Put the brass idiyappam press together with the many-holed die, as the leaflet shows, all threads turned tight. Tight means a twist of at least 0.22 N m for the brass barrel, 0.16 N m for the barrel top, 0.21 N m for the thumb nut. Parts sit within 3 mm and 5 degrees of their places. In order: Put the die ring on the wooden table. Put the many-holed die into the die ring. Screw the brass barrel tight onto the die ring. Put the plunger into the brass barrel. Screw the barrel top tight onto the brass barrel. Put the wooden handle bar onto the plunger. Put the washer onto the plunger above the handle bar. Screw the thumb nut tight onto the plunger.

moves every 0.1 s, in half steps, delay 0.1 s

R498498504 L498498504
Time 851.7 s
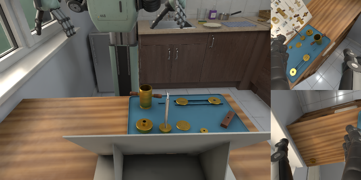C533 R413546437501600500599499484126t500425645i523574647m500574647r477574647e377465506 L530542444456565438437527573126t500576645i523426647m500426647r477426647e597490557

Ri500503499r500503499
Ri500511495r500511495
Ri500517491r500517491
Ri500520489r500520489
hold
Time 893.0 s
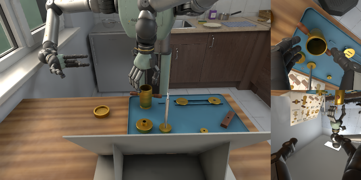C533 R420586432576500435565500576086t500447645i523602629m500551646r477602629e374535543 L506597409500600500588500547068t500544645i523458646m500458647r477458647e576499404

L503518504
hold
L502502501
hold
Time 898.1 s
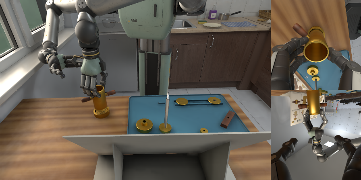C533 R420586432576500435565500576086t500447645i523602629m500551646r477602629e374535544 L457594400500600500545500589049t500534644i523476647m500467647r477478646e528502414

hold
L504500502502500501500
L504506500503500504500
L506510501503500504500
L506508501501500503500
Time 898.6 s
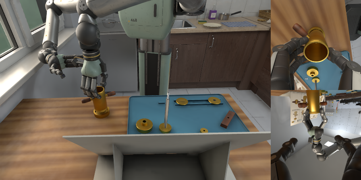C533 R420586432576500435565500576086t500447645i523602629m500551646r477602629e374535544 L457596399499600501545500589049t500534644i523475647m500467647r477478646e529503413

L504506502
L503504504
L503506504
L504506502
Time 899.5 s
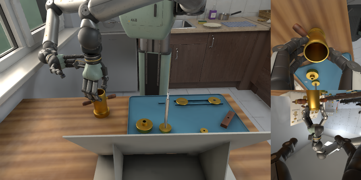C533 R420586432576500435565500576086t500447645i523602629m500551646r477602629e374535543 L457599400498600501545500589049t500535644i523476647m500467646r477478646e530505412

L503500499500598500500e482478518
L502500501500614500500
L504500502501616503500
L503500504501614503500e480472524
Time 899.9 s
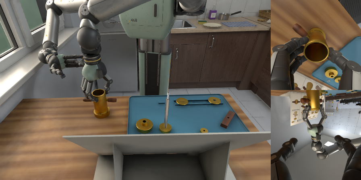C533 R420586432576500435565500576086t500447645i523602629m500551646r477602629e374535543 L457599399499600502587500549049t500535644i523476647m500467646r477478646e527501415

L503500504499614502500
L503500504499612502500
L505500504499612502500
L505500503499612502500e484494515
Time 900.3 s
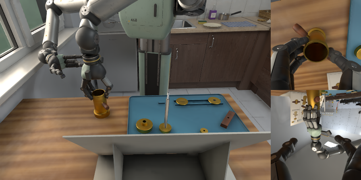C533 R420586432576500435565500576086t500447645i523602629m500551646r477602629e374535543 L456599399501600502594500465049t500534644i523476647m500467646r477478646e524494420

L504500502499610502500e489508504
L504500502499612502500e492512498
L504500502499614502500e495510497
L504500502501614503500e496508498
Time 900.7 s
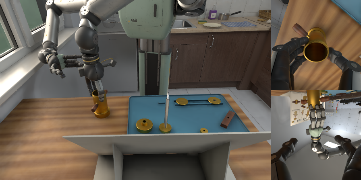C533 R420586432576500435565500576086t500447645i523602629m500551646r477602629e374535543 L457599400502600500536499407049t500534644i523475647m500467647r477478646e523494421

L504500502501616503500e496506498
L504500502499614502500e498504499
L504500502499618502500e497500501
L504500500499616502500e498496504
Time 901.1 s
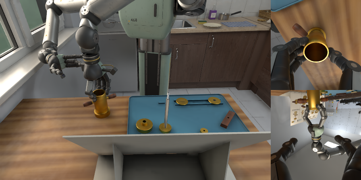C533 R420586432576500435565500576086t500447645i523602629m500551646r477602629e374535543 L457600400502600499451500413049t500534644i523475647m500467647r477478646e523494421

L504500500500614504500e499496502
L504500500501612503500e500494504
L503500499499612502500e498496504
L502500501498612504500
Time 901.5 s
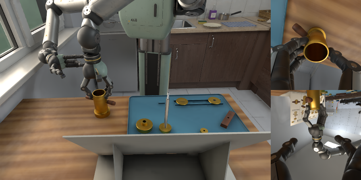C533 R420586432576500435565500576086t500447645i523602629m500551646r477602629e374535543 L457600400501600498402500481049t500534644i523475647m500467647r477478646e524492421

L503500499500612504500e500492504
L503500499501610503500e500500500
L502500501501610503500e499500502
L502500501500610504500e500500500
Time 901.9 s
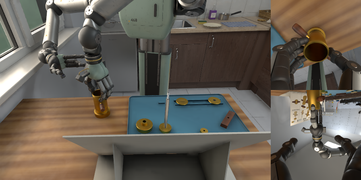C533 R420586432576500435565500576086t500447645i523602629m500551646r477602629e374535543 L457600400499600498421501561049t500534644i523476647m500467647r477478646e524490422

L502500501500610504500
L502500501501588503500
L503500504502546501500
hold
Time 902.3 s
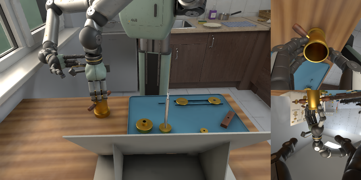C533 R420586432576500435565500576086t500447645i523602629m500551646r477602629e374535543 L457600399498600499486501599049t500534644i523476647m500467646r477478646e523487425

hold
L502502501t500477494i500514496m500512498r500512497
Lt500491498i500505499m500505499r500505499
Lt500501500i500499500m500499500r500499500
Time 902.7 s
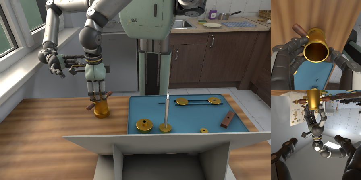C533 R420586432576500435565500576086t500447645i523602629m500551646r477602629e374535543 L457600399498600499492501600049t500534644i523476647m500467646r477478646e523487425

hold
L503502504i500499500m500499500r500499500
Lt500500499i500499500m500499500r500499500
Lt500502500i500498500m500497500r500498500
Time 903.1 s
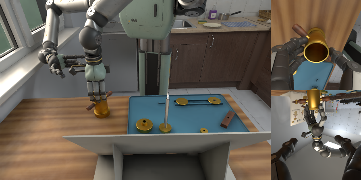C533 R420586432576500435565500576086t500447645i523602629m500551646r477602629e374535543 L457600399498600500492500600053t500537644i523474647m500466646r477476647e523487425

Lt500506500i500492500m500493500r500492500
Lt500509500i500486499m500492500r500485499
Lt500506500m500495500r500484499
Lt500502501i500493500m500499500r500491500
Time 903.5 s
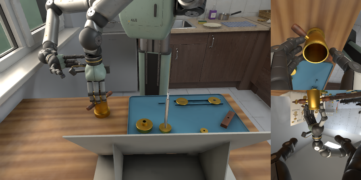C533 R420586432576500435565500576086t500447645i523602629m500551646r477602629e374535543 L457600400498600500492500600065t500542644i523465647m500459647r477466646e523487425

Lt500499500i500498500m500502500
L502498501500496500500t500497500
L500496500501458498500t500498500i500501500m500502500r500501500e505530476
L498494499500416496500e512560457
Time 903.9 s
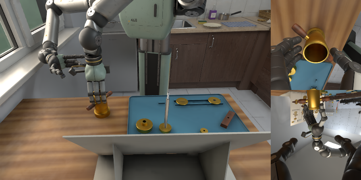C533 R420586432576500435565500576086t500447645i523602629m500551646r477602629e374535543 L457600399498600500486500599064t500542644i523460646m500460647r477460646e523488425

L502496496500396496500
L504498500502392496500
L504496502501392498500
L503498504499392497500
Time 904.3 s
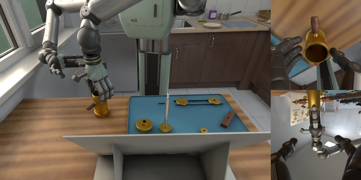C533 R420586432576500435565500576086t500447645i523602629m500551646r477602629e374535544 L457600399500600501420499560063t500541645i523461646m500460647r477461646e527497417

L502498501499392497500
L502500501501392498500
L502500501501392498500
L502498501501392498500e497516496
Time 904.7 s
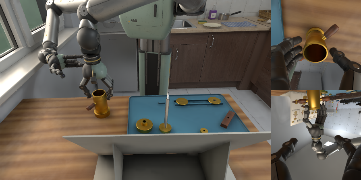C533 R420586432576500435565500576086t500447645i523602629m500551646r477602629e374535544 L457600399500600500402500481063t500541645i523461646m500460647r477461646e528504413

L504498502500392500500e496504500
L504498502500390500500e497500501
L503498504501392498500e495506502
L503498504501394498500e492504503
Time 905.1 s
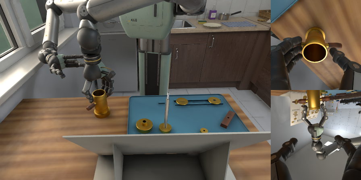C533 R420586432576500435565500576086t500447645i523602629m500551646r477602629e374535543 L457600399500600500448500415063t500541645i523461646m500460647r477461646e528506412

L501500503501392498500e494504504
L502498501501390498500e494502504
L504498502501390498500e496500503
L504498502500392500500e496504500
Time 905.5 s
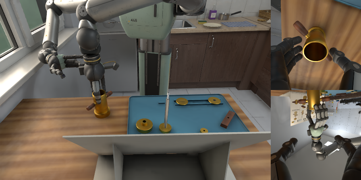C533 R420586432576500435565500576086t500447645i523602629m500551646r477602629e374535543 L457600400500600500527500404063t500541645i523461646m500460647r477461646e528506413

L504500502500390500500e495504502
L502498501501390498500e496498505
L502498501501390498500e496502503
L502498501500392500500e497502501
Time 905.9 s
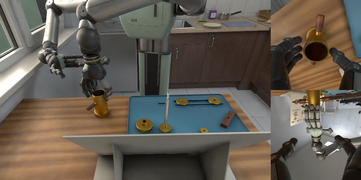C533 R420586432576500435565500576086t500447645i523602629m500551646r477602629e374535543 L457600400500600500590500456063t500541645i523461646m500460647r477461646e528506413

L504498500500392500500e497502501
L504498500503390499500e495504502
L504498502503392499500e495504502
L504498502500396500500e496506500
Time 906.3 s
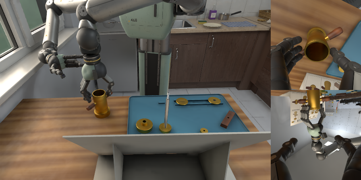C533 R420586432576500435565500576086t500447645i523602629m500551646r477602629e374535543 L457600399500600500593500536063t500541645i523461646m500460647r477461646e528506413

L502498501500432500500
L504500502500476500500
hold
L502498501
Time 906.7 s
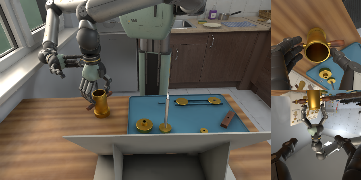C533 R420586432576500435565500576086t500447645i523602629m500551646r477602629e374535543 L457600399500600500571500570063t500541645i523461646m500460647r477461646e528507412

hold
L504498502500500500500t500499500i500501500m500501500r500501500
Lt500495500i500505500m500505500r500505500
hold
L503498504t500495500i500505500m500505500r500505500
Lt500500501i500505500m500505500r500505500
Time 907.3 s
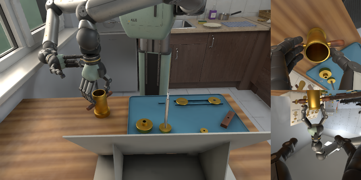C533 R420586432576500435565500576086t500447645i523602629m500551646r477602629e374535543 L457600399500600500571500570058t500539645i523464646m500464647r477464646e528507412

Lt500501500i500505500m500505500r500505500
Li500505500m500505500r500505500
Li500505500m500501500r500505500
L504498502i500505500r500505500
Li500505500m500499500r500505500
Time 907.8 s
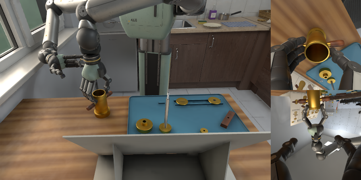C533 R420586432576500435565500576086t500447645i523602629m500551646r477602629e374535543 L457600400500600500571500570053t500539645i523470647m500468647r477470646e528507412

Li500505500r500505500
Li500505500r500505500
Li500505500r500505500
Li500505500r500505500
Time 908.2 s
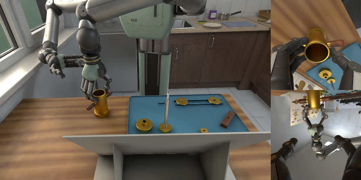C533 R420586432576500435565500576086t500447645i523602629m500551646r477602629e374535543 L457600400500600500571500570054t500539645i523477647m500467647r477477647e528507412

Lt500496500i500502500m500502500r500501500
Lt500485498i500506498m500508499r500506498
Lt500474494i500511496m500513497r500511496
Lt500472492i500514495m500515496r500514495
Lt500471491i500516495m500517496r500516495
L502500501
L502502501500506500500
L504502502499544502500
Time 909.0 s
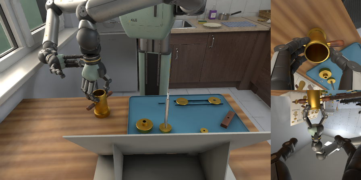C533 R420586432576500435565500576086t500447645i523602629m500551646r477602629e374535543 L457600400500600500572500570049t500536645i523479646m500469646r477478646e528507412

L503502504499590502500
L503502504500612500500e488474516
L503502504500618500500
L503502504499620502500
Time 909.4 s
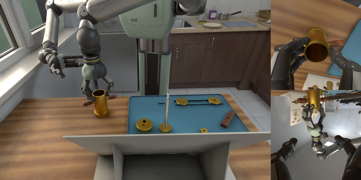C533 R420586432576500435565500576086t500447645i523602629m500551646r477602629e374535543 L457600400500600500600500510049t500536644i523479646m500469646r477478646e527504414

L505502504501618503500e489470519
L505502504501620503500
L505502504499618502500
L505502504499618502500e486472524
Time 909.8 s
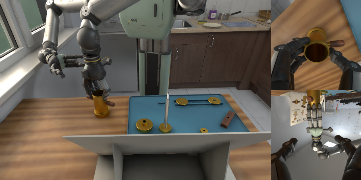C533 R420586432576500435565500576086t500447645i523602629m500551646r477602629e374535543 L457600400500600500570500429049t500535644i523479646m500469647r477478646e525497418

L505502504501618503500
L505502504501616503500
L505502503501614503500e493492510
L505502504501612503500e496502503
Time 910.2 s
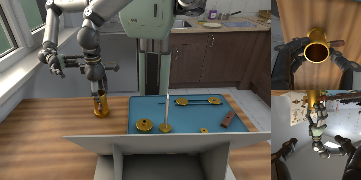C533 R420586432576500435565500576086t500447645i523602629m500551646r477602629e374535543 L457600400500600500489500401049t500535644i523479646m500469647r477478646e523490423

L505502504501612503500e499506497
L505502504501612503500e496506498
L505502504501612503500e496506498
L503502504499612502500e496506500
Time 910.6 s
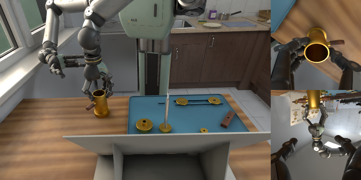C533 R420586432576500435565500576086t500447645i523602629m500551646r477602629e374535543 L457600400500600500418500443049t500535644i523479646m500469647r477478646e523490423

L503502504499612502500e496506500
L504502502501614503500e496504500
L504502502501610503500e496508498
L504502502501610503500e496508498
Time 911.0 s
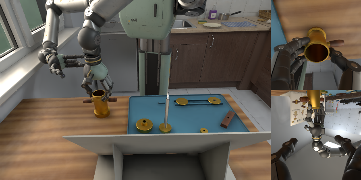C533 R420586432576500435565500576086t500447645i523602629m500551646r477602629e374535543 L457600400500600500403500525049t500536644i523479646m500469646r477478646e523490423

L503502504501612503500e495504502
L503502504501612503500e496506498
L503502504501612503500e497508496
L504502502501600503500
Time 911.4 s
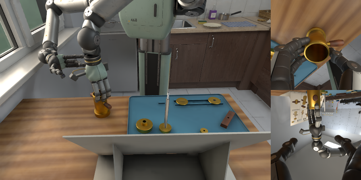C533 R420586432576500435565500576086t500447645i523602629m500551646r477602629e374535543 L457600400500600500455501589049t500535644i523479646m500469646r477478646e523490423

L504502502501554503500
hold
hold
Lt500475493i500514496m500515497r500514496
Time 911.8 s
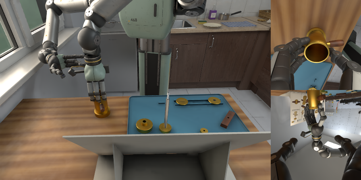C533 R420586432576500435565500576086t500447645i523602629m500551646r477602629e374535543 L457601399500600499488501599049t500536644i523479646m500469646r477478646e522489424

Lt500488498i500506499m500507499r500506499
Lt500501500i500500501m500500501r500500501
Li500499500m500499500r500499500
Lm500499500
Lt500500499i500499500m500499500r500499500
Lt500501500i500498500m500498500r500498500
Lt500505500i500493500m500494500r500493500
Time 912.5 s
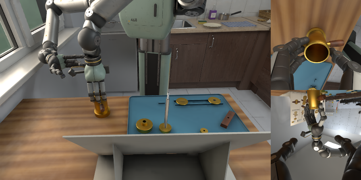C533 R420586432576500435565500576086t500447645i523602629m500551646r477602629e374535543 L457601399500600500488500599053t500538644i523477647m500467647r477476647e522489424

Lt500509500i500485499m500492499r500485499
L504498502500500500500t500507501i500481499m500494500r500485500
Lt500503501i500489500m500498500r500490500
Lt500499500i500496500
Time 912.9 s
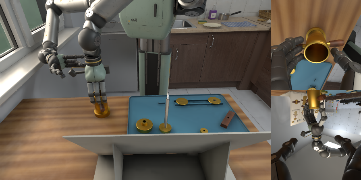C533 R420586432576500435565500576086t500447645i523602629m500551646r477602629e374535543 L457601400500600500488500599067t500545645i523462646m500460647r477463647e522489424

Lt500497500
Lt500497500
L504498502500498500500t500497500
L501496503500468500500e507524481
L501494503500424500500t500498500e516546463
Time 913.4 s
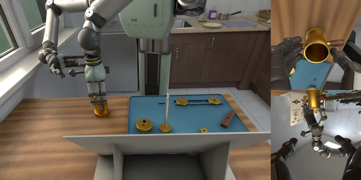C533 R420586432576500435565500576086t500447645i523602629m500551646r477602629e374535543 L457601400500600500484500599064t500542645i523460646m500461647r477461647e522489424

L504496500501398498500
L503498499499394497500
L502498501499392497500
L503498504501394498500
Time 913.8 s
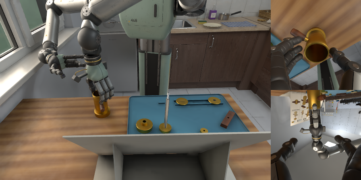C533 R420586432576500435565500576086t500447645i523602629m500551646r477602629e374535544 L457600400500600500421500561063t500541645i523460646m500461647r477461647e526497417

L503500504501392498500
L502500501501392498500
L502498501500390500500e500524491
L504498502498392499500
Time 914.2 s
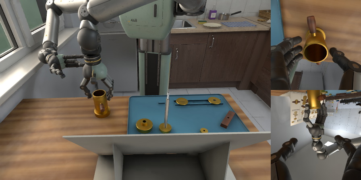C533 R420586432576500435565500576086t500447645i523602629m500551646r477602629e374535544 L457600400500600501401500483062t500541645i523460646m500461647r477461647e528504414

L504498502501394498500e495516497
L502500501501392498500e493510501
L502498501501394498500e495504502
L503498504501394498500e495504502
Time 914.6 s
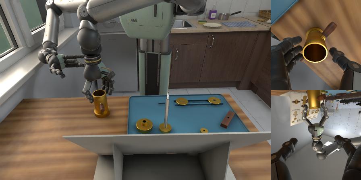C533 R420586432576500435565500576086t500447645i523602629m500551646r477602629e374535543 L457600400500600500445500417062t500541645i523460646m500461647r477461647e528506412

L504498502501392498500e496500503
L502500501500394500500e497504501
L502498501500390500500e495504502
L504498502501392498500e494500504
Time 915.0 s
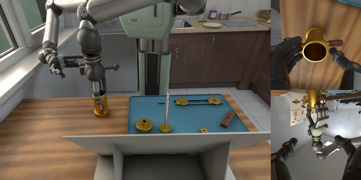C533 R420586432576500435565500576086t500447645i523602629m500551646r477602629e374535543 L457600400500600500523500403062t500541645i523460646m500461647r477461647e528507412

L504498502501392498500e495504502
L501498503500392500500e495504502
L502500501500392500500e495504502
L504498502503394499500e495504502
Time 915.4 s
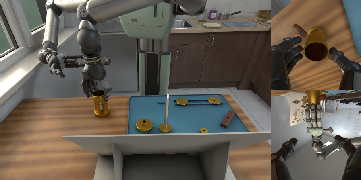C533 R420586432576500435565500576086t500447645i523602629m500551646r477602629e374535543 L457600400500600500587500451062t500541645i523460646m500461647r477461647e528507412

L504506502503426499500
L504518502500466500500
L504524502
L504524502
